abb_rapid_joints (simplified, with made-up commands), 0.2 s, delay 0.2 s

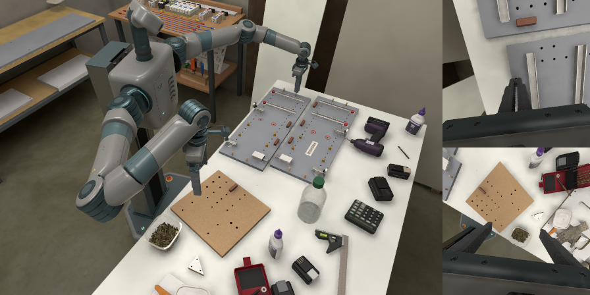R joints 103 71 -71 123 -68 113 -133, 425 -397 1165, 0 -1 -100, 18 -98 1, 122. L joints 87 56 -107 53 101 -73 -19, 658 635 855, 0 0 -100, -26 -97 0, 6. Torso joints 719. Base. Camera 696 -1010 1971, -22 67 -71, 96 29 -2
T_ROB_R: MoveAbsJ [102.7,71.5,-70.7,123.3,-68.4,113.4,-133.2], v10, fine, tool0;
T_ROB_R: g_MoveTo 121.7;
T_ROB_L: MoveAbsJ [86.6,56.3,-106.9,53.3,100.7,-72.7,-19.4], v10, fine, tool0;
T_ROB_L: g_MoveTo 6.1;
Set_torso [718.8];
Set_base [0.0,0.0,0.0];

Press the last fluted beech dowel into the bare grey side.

T_ROB_L: MoveAbsJ [85.4,55.9,-106.7,52.6,100.8,-71.9,-19.7], v40, fine, tool0;
T_ROB_L: g_MoveTo 0.0;
